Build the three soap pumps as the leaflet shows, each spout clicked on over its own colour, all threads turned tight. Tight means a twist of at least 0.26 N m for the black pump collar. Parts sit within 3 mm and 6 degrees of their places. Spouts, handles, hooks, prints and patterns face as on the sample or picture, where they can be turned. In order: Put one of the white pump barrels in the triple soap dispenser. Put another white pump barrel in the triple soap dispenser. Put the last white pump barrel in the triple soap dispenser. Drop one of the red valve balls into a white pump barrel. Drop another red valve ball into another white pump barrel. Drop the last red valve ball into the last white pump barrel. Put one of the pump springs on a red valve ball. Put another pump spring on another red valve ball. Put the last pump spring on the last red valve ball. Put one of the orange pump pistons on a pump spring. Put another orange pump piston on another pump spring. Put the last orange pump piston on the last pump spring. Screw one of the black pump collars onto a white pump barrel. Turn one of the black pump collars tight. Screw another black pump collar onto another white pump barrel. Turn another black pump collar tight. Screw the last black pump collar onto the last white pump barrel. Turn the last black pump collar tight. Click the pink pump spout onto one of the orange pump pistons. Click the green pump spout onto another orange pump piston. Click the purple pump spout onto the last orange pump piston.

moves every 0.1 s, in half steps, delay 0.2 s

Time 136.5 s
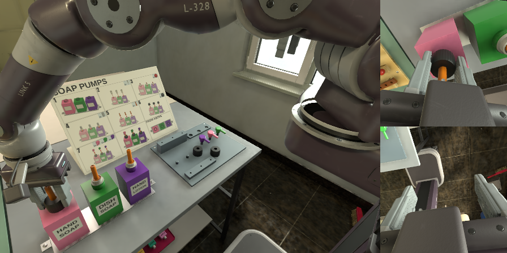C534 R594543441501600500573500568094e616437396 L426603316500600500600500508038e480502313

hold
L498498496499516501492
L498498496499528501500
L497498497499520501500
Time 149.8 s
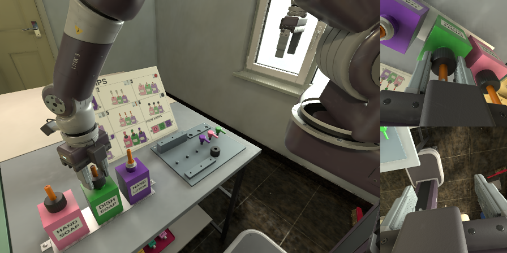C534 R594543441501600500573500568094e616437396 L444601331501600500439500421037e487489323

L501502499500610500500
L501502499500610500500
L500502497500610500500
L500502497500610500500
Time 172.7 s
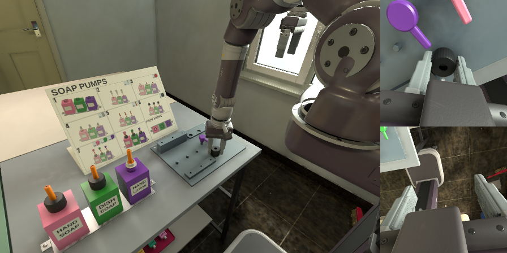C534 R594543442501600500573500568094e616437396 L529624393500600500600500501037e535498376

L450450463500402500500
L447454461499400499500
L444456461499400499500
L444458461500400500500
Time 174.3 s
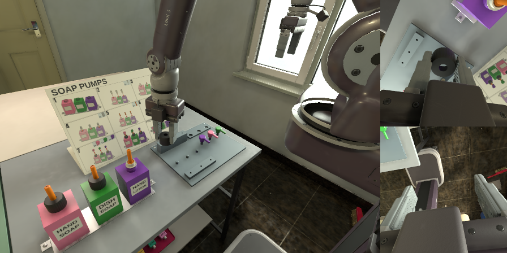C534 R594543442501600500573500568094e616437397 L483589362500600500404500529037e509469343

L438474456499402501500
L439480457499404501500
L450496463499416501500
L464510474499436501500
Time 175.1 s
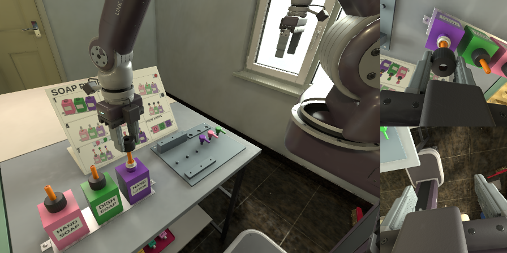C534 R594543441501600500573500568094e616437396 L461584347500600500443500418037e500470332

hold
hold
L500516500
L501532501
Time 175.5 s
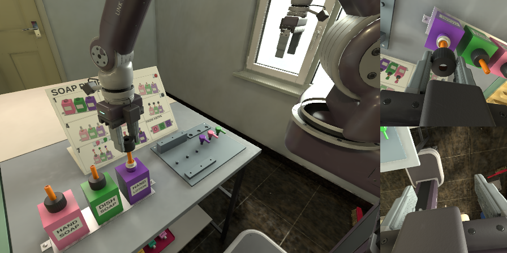C534 R594543441501600500573500568094e616437396 L461583347500600500443500418037e500470332

L503534500
L501528499
L501522499
L503518500
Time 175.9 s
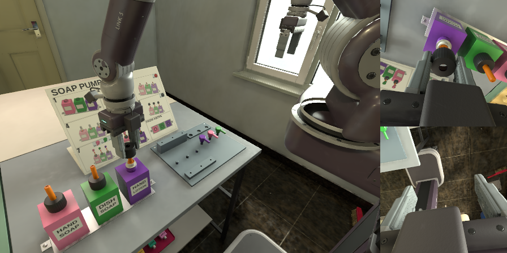C534 R594543442501600500573500568094e616437396 L461591347500600500443500418037e497475333

L504526498
L503536497
L503536497
L501528499500508500504
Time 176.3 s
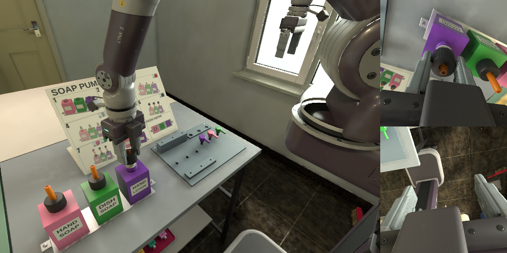C534 R594543441501600500573500568094e616437396 L461597347500600500443500418037e495480334

L501514499500546500500
L501506499501588501500
L501506499500606500500
L501506499500608500500
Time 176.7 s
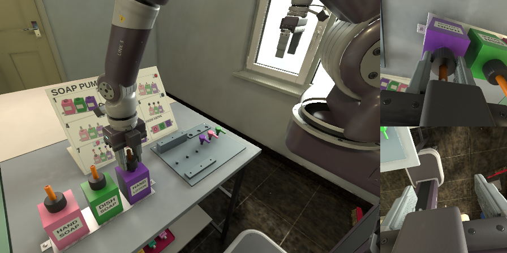C534 R594543441501600500573500568094e616437397 L461600347500600500425500434037e494483334

L501506499500610500500
L501506499500610500500
L501506499500610500500
L500506497499610499500
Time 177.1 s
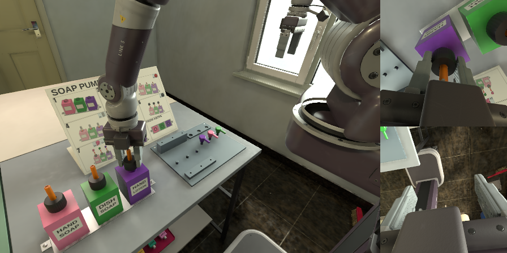C534 R594543442501600500573500568094e616437397 L461601347500600500401500511037e494483334

L499506499499610499500
L499504499500610500500
L499504499500610500500
L499504499500608500500
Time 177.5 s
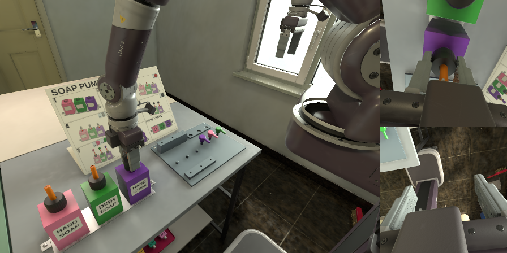C534 R594543442501600500573500568094e616437397 L461601347500600500450500587037e494483334

L499504499500610500500
L499504499500610500500
L499504499500610500500
L500504500500610500500
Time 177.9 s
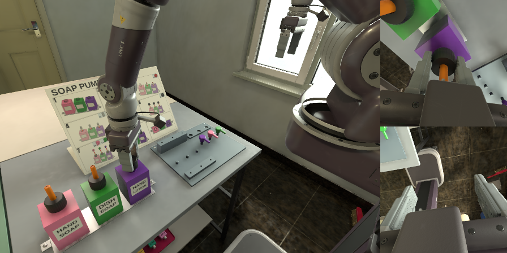C534 R594543441501600500573500568094e616437397 L461601347500600500520500598037e494483334

L499504501500610500500
L499504501500610500500
L499504501499608501500
L499504501499608501500
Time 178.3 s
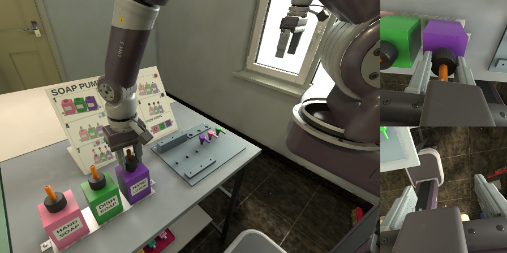C534 R594543441501600500573500568094e616437397 L461601347500600500591500542037e494483334

L500504500500610500500
L500504500500610500500
L500504500500610500500
L500504500500610500500
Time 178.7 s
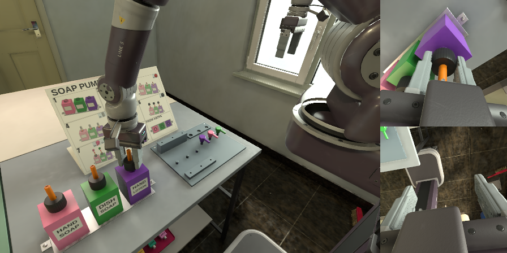C534 R594543441501600500573500568094e616437397 L461601347500600500596500471037e494483334

L501504501500610500500
L501504501500610500500
L501504501500610500500
L501504501500602500500
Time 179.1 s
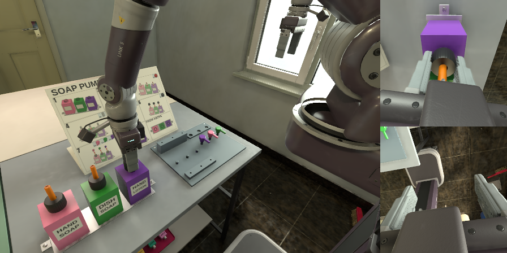C534 R594543441501600500573500568094e616437397 L461601347500600500543500410037e494483334

L500504500500564500500
hold
L501504499500504500500
hold
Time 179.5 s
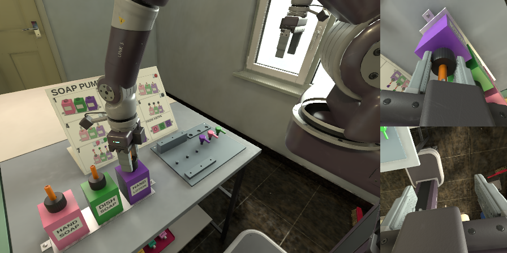C534 R594543441501600500573500568094e616437397 L461601347500600500485500401037e494483334

L500500500
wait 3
L501498499
hold
hold
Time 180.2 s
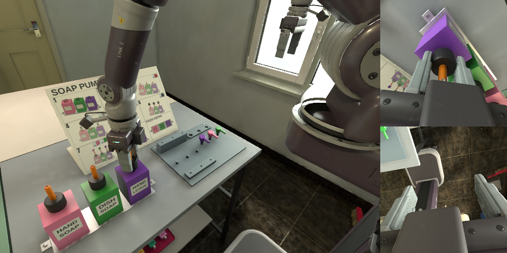C534 R594543442501600500573500568094e616437397 L461601347500600500485500401037e494483334

hold
L501498499500494500510
L501502499500458500508
L501504501500418500500
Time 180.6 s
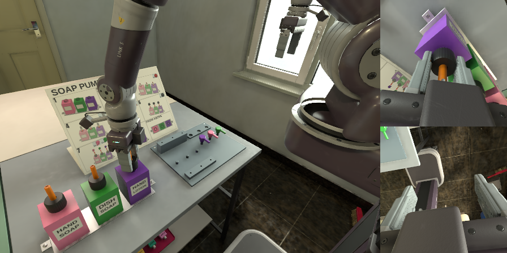C534 R594543442501600500573500568094e616437396 L461601347500600500487500401047e494483334

L501502501500400500500
L501498499500398500500
L501498499500398500500
L503498500500398500500
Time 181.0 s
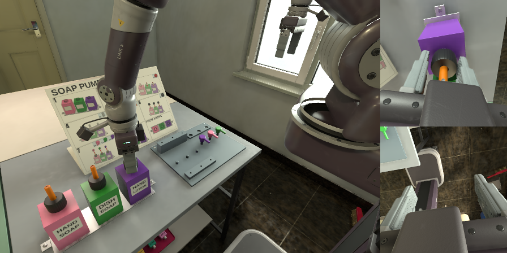C534 R594543441501600500573500568094e616437396 L461602347500600500545500411045e493484334

L503498500500398500500
L501498499500400500500
L501498499500400500500
L503498500500398500500
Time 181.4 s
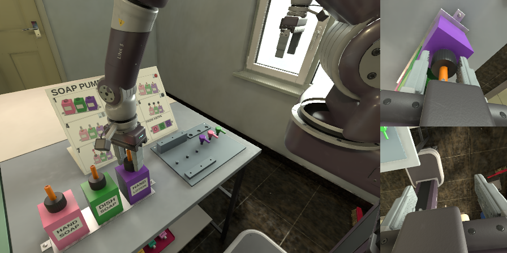C534 R594543441501600500573500568094e616437396 L461602347500600500597500477045e494484334

L503498500500398500500
L501498499500398500500
L501498499500398500500
L501498499500398500500
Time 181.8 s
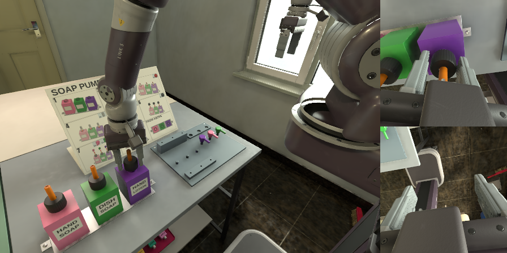C534 R594543441501600500573500568094e616437396 L461602347500600500585500553045e494484334

L503498500500398500500
L503498500500398500500
L501500499501400501500
L501500499501400501500
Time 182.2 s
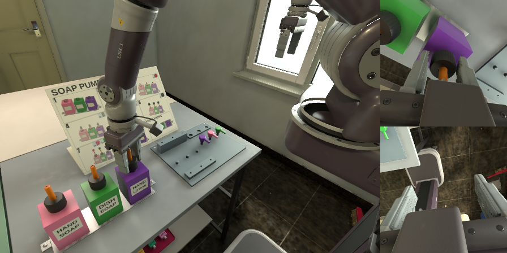C534 R594543441501600500573500568094e616437396 L461602347500600500532500595045e494484334

L503498500500398500500
L503496500500398500500
L501498499500398500500
L501498499500398500500
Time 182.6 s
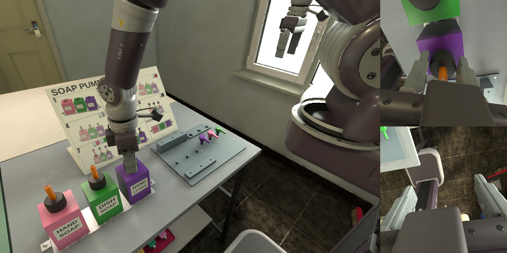C534 R594543441501600500573500568094e616437396 L461602347500600500456500590045e494484334

L501498499501398501500
L501498499501400501500
L503498500500400500500
L503498500500398500500
